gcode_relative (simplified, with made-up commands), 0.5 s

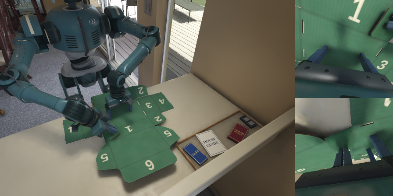R 591 -48 42, 5 58 -81, -100 10 1, 5. L 492 25 15, 1 0 -100, 1 -100 0, 99. Base. Camera 1060 -176 646, -63 40 -66, 51 86 3

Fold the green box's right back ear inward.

T1 G91 G1 X3.4 Y-12.9 Z63.7 A-14.9 B2.4 C0.3 S54.1
T2 G91 G1 X0.2 Y0.0 Z4.0 A0.0 B0.0 C0.0 S100.0
